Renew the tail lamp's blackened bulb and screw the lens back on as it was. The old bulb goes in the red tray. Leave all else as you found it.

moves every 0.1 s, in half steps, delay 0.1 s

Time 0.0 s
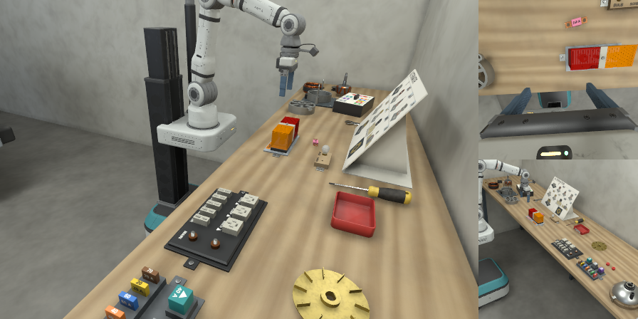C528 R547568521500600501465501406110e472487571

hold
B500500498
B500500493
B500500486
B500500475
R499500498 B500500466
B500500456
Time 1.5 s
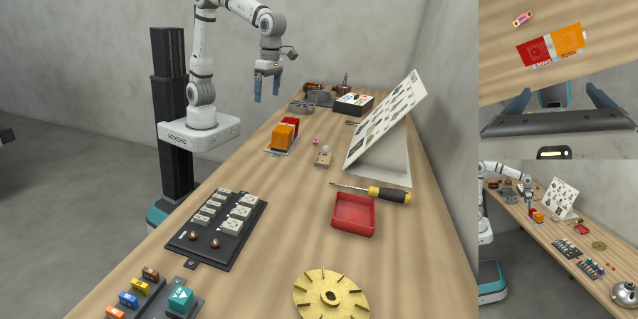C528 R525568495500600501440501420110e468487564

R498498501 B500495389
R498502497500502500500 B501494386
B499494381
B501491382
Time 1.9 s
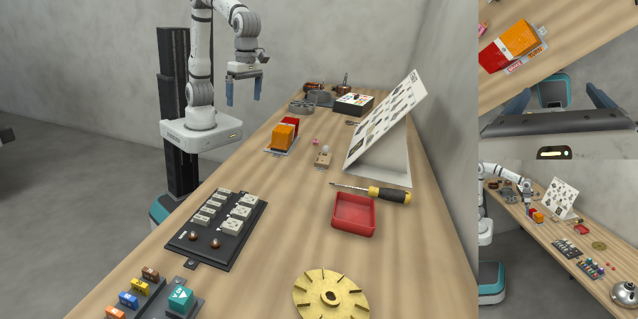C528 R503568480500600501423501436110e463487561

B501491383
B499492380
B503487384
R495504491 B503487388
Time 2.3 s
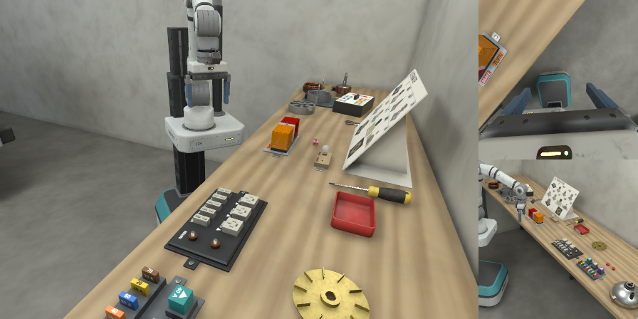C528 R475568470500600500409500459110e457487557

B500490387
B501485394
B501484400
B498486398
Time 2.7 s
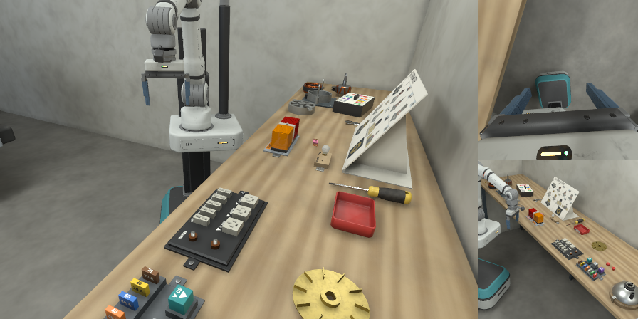C528 R444568464501600501401501483110e449487554

B501481405
B500482413
R506498503 B498483415
B499479424
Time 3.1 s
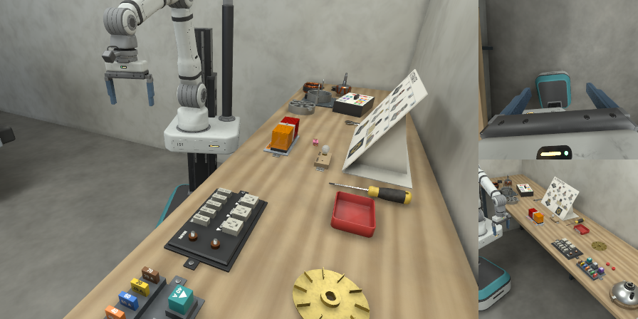C528 R417568468501600501400501507110e444487554

B497479427
B496479429
B497476437
B496476445
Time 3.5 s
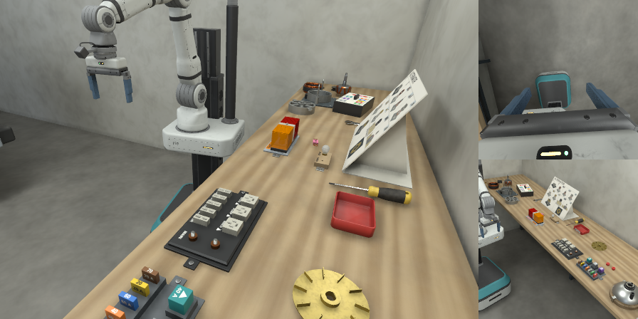C528 R399568474500600500403500524110e439487554

R504498500500498500500 B496476452
B496475459
B496475467
B496474474
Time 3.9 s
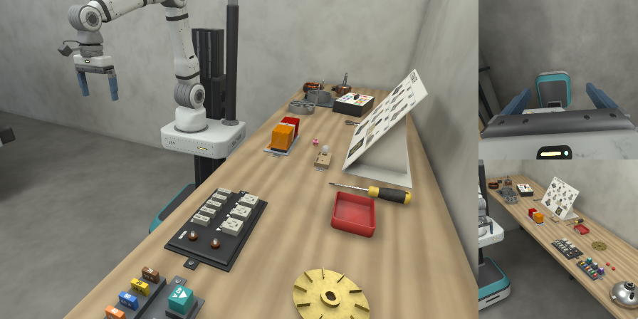C528 R388568479501600500406501533110e436487554

B497474481
R499502498 B501473487
B508473491
R499502498 B517474501
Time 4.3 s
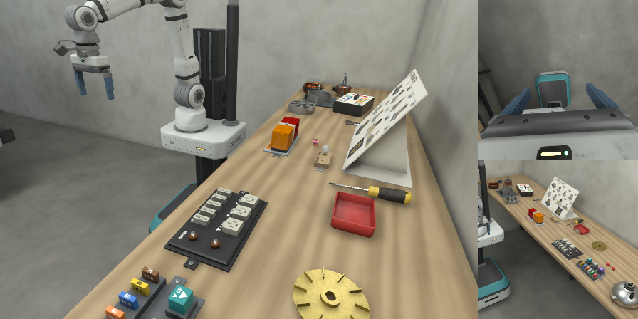C528 R383568482501600500407500537110e435487555

B525475513
B532476517
R499500498 B538477518
B544477518
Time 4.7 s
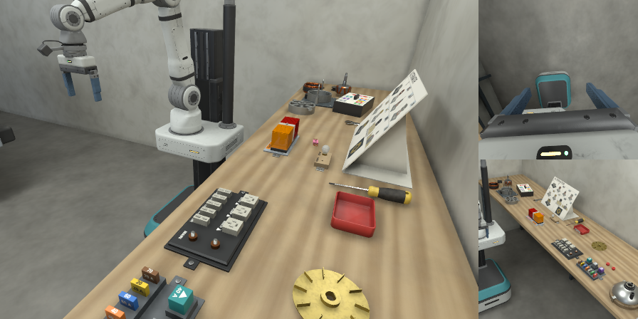C528 R376568474501600500408501540110e430487546

B548478518
B551479518
B553479518
B554480518
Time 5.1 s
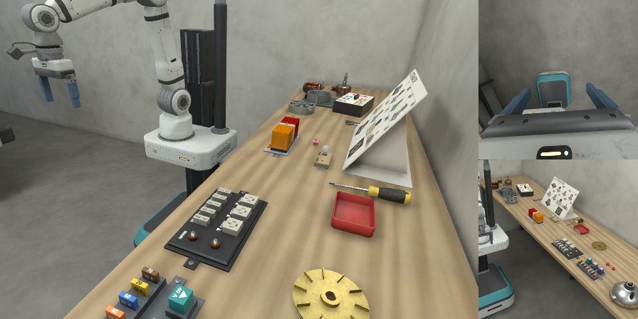C528 R368568456501600500408501540110e422487528

B554481518
B551481518
B547482518
B543483519
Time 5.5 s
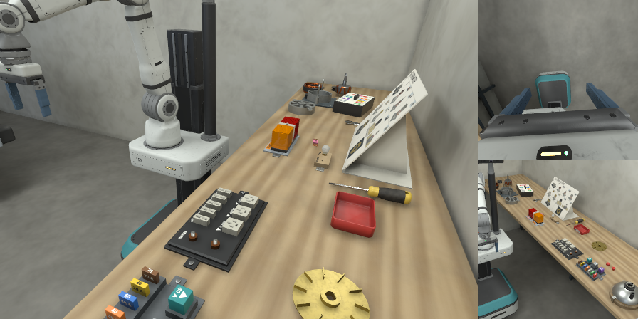C528 R359568435501600500409501540110e413487507

B538483519
B531483519
B524484519
B516484519
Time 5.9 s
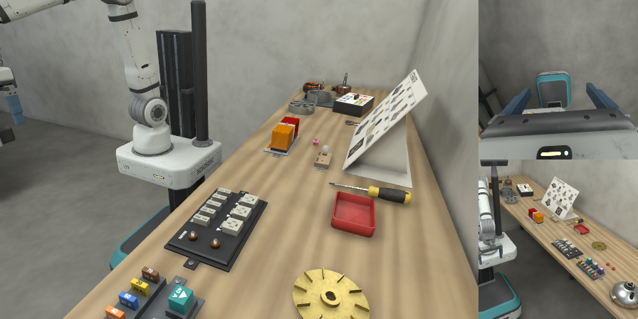C528 R352568421501600501409501540110e406487492

B508484519
B503484521
B502484522
R502500499 B503485525
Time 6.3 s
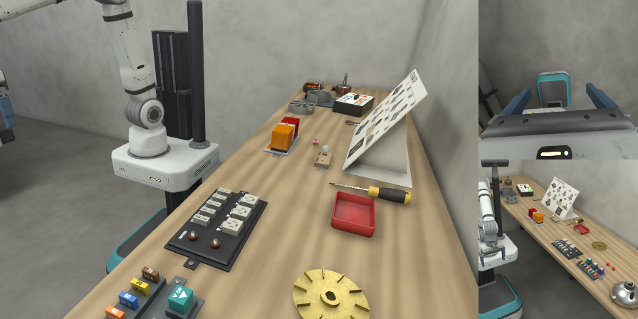C528 R352568416501600500408501539110e405487488

B505485533
B506485542
B508486554
B509486565
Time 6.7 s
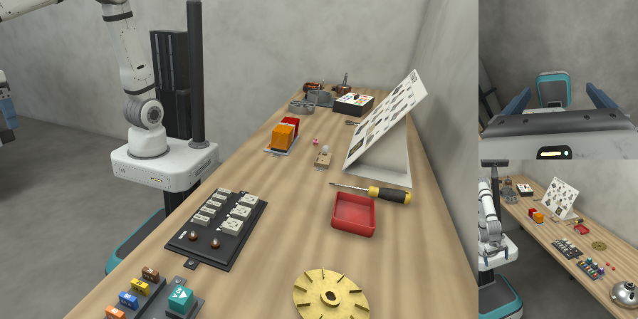C528 R355568412501600500406501535110e405487486

R502500499 B511487575
B512487586
B513488597
R502500499 B513489607
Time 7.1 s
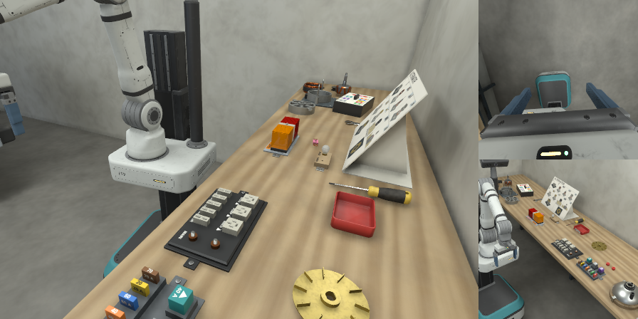C528 R365568401501600500403501525110e407487481

B515491615
R502500499500498500500 B516492621
B517493630
B517495639
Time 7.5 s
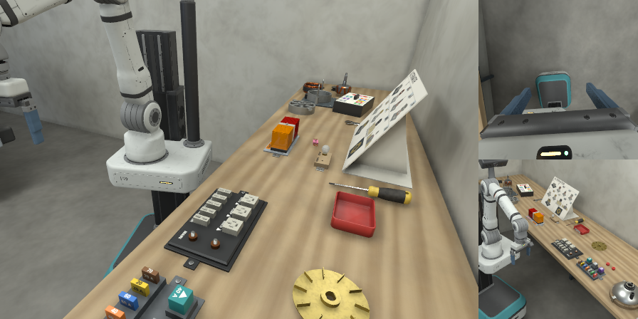C528 R384568388501600501400501508110e410487474

B518497642
R502500499 B518499643
B518501640
R501500502 B519504641
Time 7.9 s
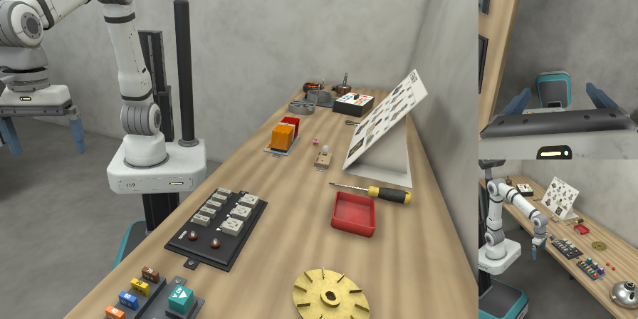C528 R413568376500600501402501482110e417487466

B520506639
B519507634
B521511626
B521512618
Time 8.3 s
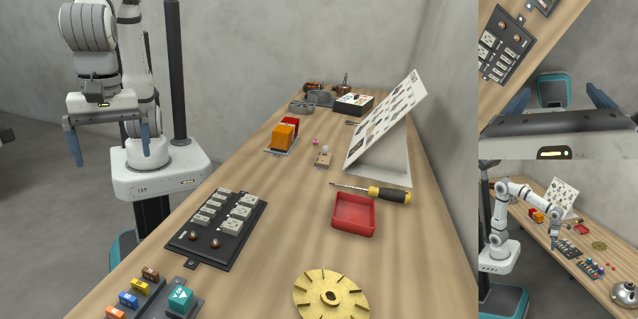C528 R448568373501600501411501455110e427487460

B519510609
R491496501 B520515596
B519516582
R499502498 B514512572
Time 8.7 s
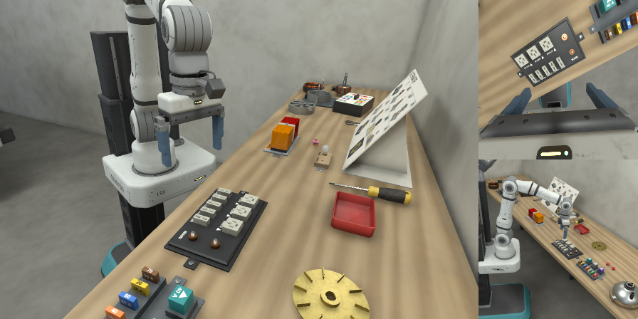C528 R487568380500600501428501430110e441486456

B514517560
R510504501 B512519554
R498500497500502500500 B509517555
R492496498 B510521547
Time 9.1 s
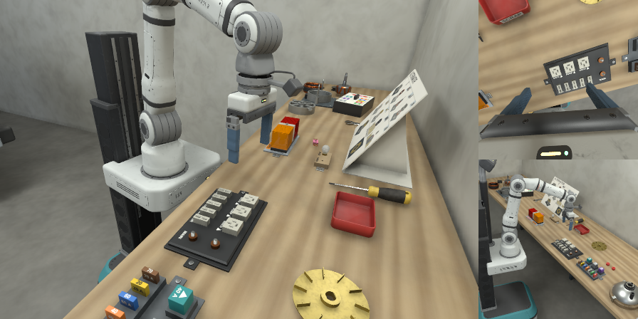C528 R512569389499600501445500416110e450487454

B507521544
B504521540
R495498499 B504523533
B502523530
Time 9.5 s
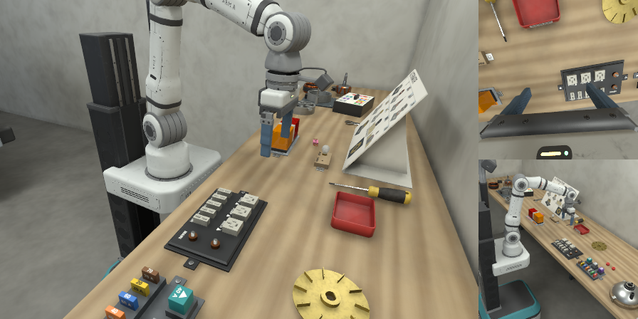C528 R526568397500600501455501411110e457487454

B501523524
B500524519
hold
R499500498
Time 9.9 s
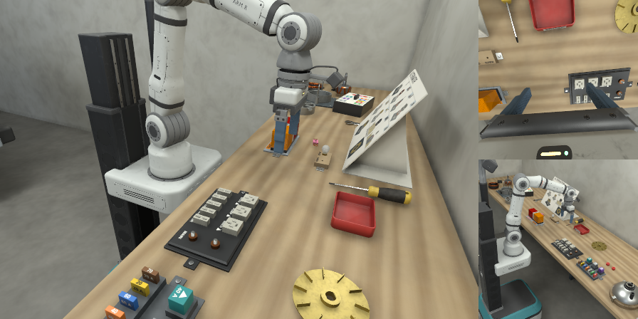C528 R532568402500600501461500408110e459487455

hold
hold
hold
R519500501 B500500500
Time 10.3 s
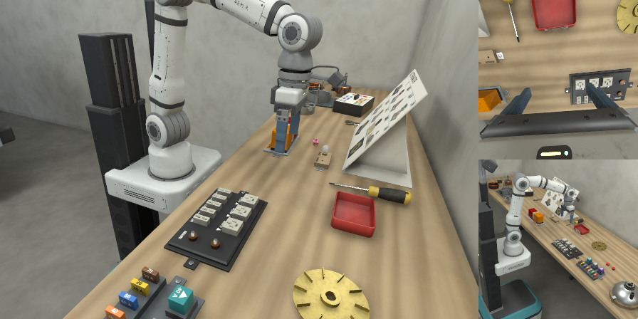C528 R532568403500600501461501408110e459487455

R545502502
R583508500
R611510500499502498478
R628512502
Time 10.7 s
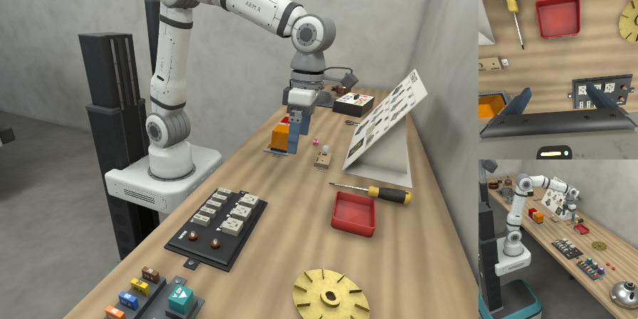C528 R541569403499600501461500408110e466488452

R634514503499500498460
R635516502500500500460
R635518502500500500466
R633522502499502498500
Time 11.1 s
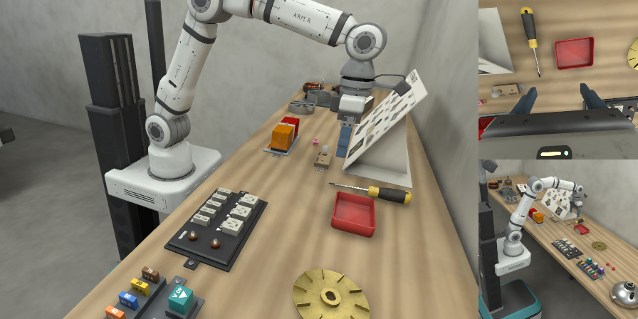C528 R569571403499600500460500408081e488497444

R630526501
R627534500
R617542502
R582542501
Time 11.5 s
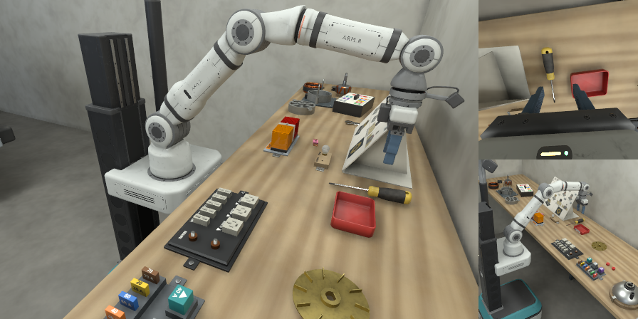C528 R597577403499600500460500409056e511514438

R546536499
R518518499
hold
hold
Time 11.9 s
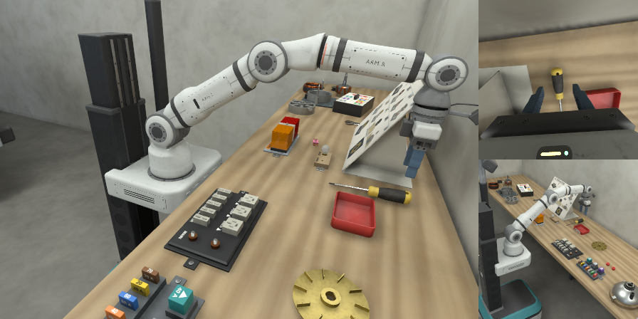C528 R609585403500600500460500409056e522527436

hold
hold
R500500500
R500508500499500498497
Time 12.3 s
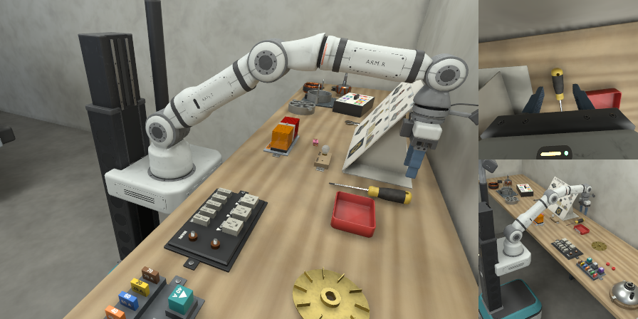C528 R609584403500600500460500409056e522527436

R500522500
R498542501
R498564501500500500496
R501574502500500500492
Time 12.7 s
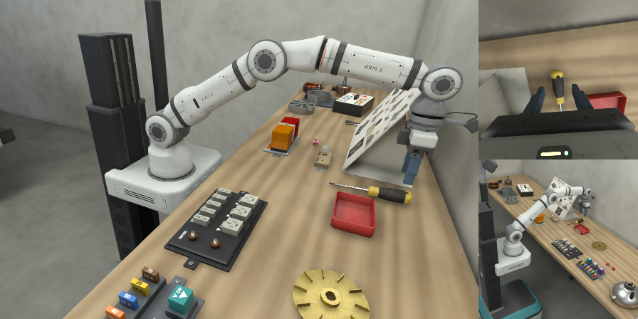C528 R609591403501600499460500409050e522527436

R501570502
R500558500
R497540499
R497522499
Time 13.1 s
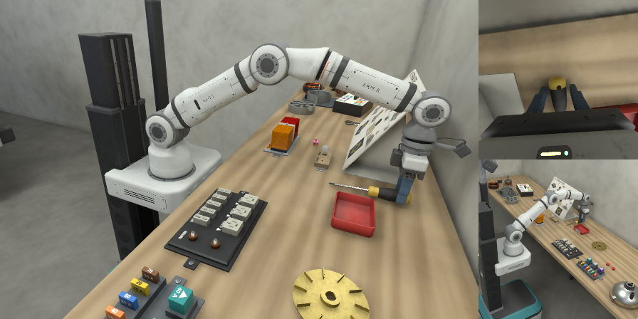C528 R609605403500600499460500409045e523529436

R500508500
R500500500500500500497
hold
hold
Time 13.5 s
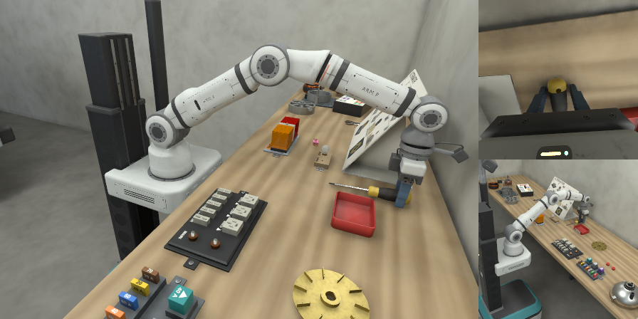C528 R609607403501600499460500409042e523529435

R500500500500500500460
R500500500500500500460
R500500500500500500466
hold
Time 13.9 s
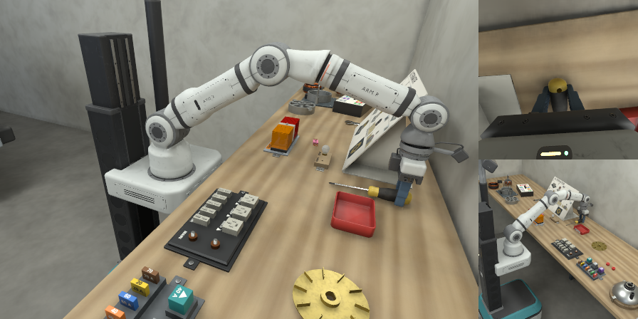C528 R609607403501600499460500409032e523529435

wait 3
R495482496498502492500
R490462487493504483500
R474428471485510470500
R461404458478518457500
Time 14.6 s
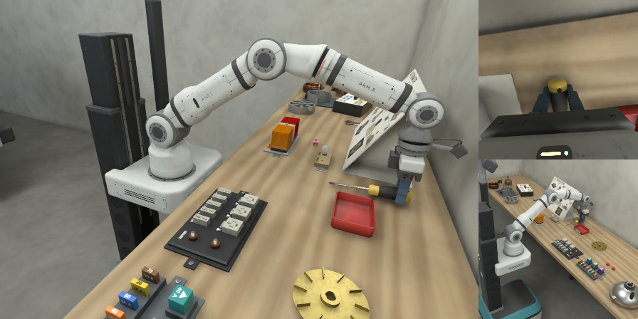C528 R608603402506600497458500409032e520524436

R440390449473526449500
R428394447468532449500
R423412455468534456500
R423428464469532463500
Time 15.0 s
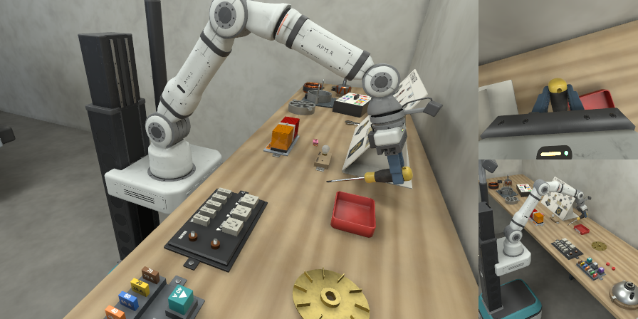C528 R597583391537589473442499418032e495501443

R428444472472530468500
R437456483473530474500
R443466489474530478500
R442470492472530479500
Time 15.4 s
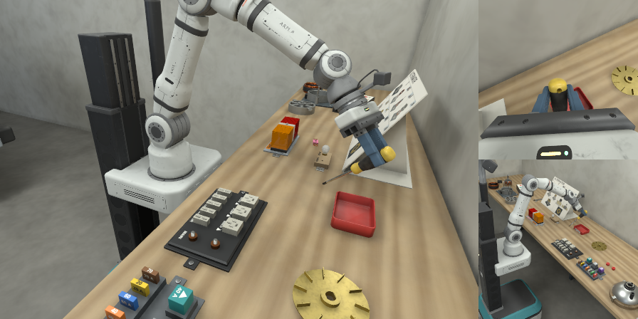C528 R581570385547570446425499434032e476491451

R435470496469534479500
R432470502464540477500
R433474511457544478500
R434480518452548481500
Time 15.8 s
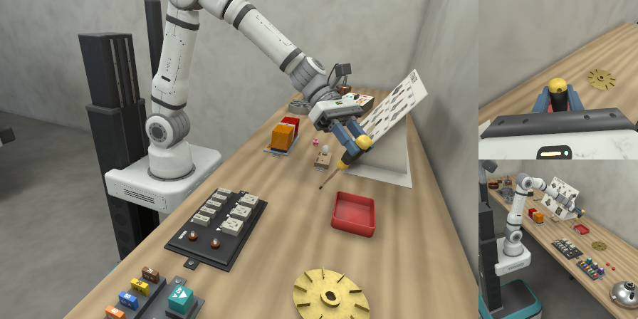C528 R567564385539547421411499455032e469488457

R443488526450552485500
R454496532449554488500
R467504535450554494500
R479510535453554499500
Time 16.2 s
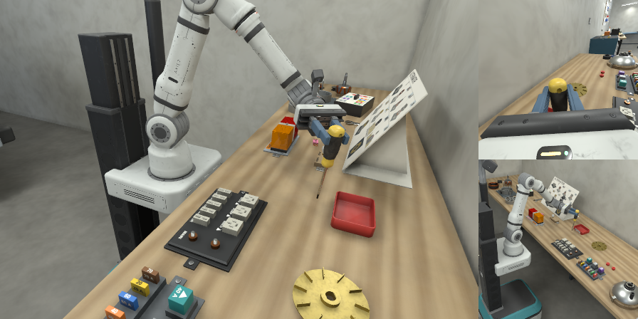C528 R555561390511512401401499489032e481492459

R493516543462546502500
R503522554471534503500
R509524564489520502500
R514526568507508500500
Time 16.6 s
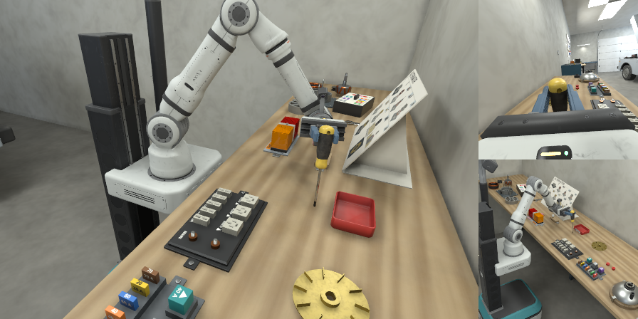C528 R553563400479483404402500521032e503504461

R514530564528502496500
R513530555540502493500
R510524545545500490500
R509524539547500489500
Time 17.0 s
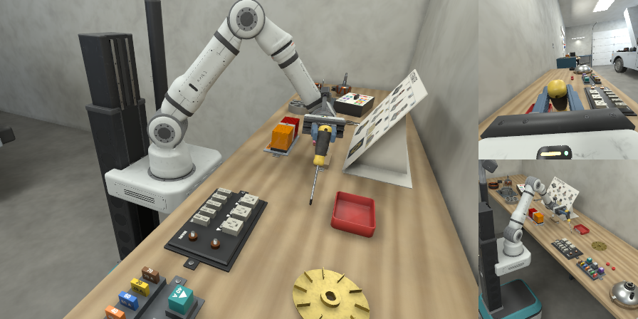C528 R556569413475497403403500525032e505505467

R508524534549500488500
R509524532549500488500
R508522530549500488500
R506520526549500488500
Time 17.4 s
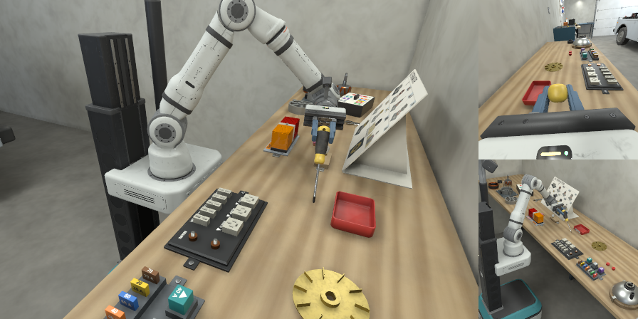C528 R558574421477530407403500524032e498500469

R507520524549500488500
R506520522547500489500
R505516520539500491500
R504510514531500494500
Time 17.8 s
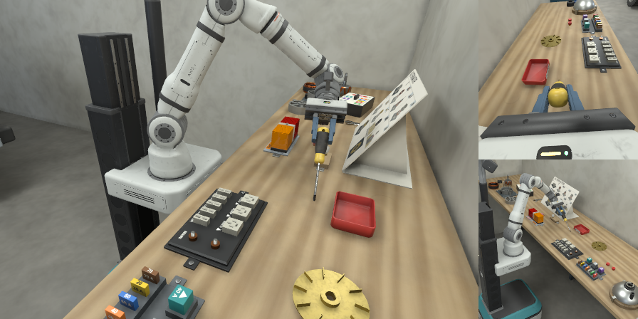C528 R560578426480560422403500524032e491496467

R501490509520500495500
R500464507513502495500
R495424515516506491500
R491394528519508489500
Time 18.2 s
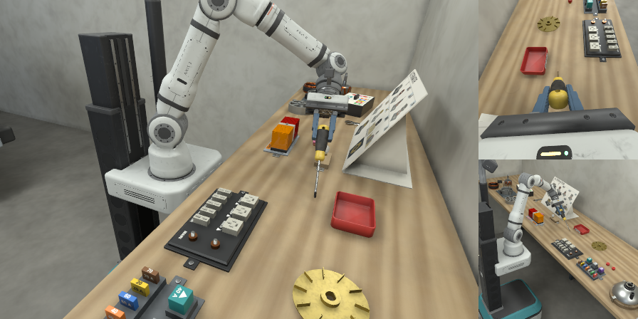C528 R560575428483572433403500525031e486494466

R489390548522510487500
R488404567524510486500
R488424579522510487500
R487438586522510490500
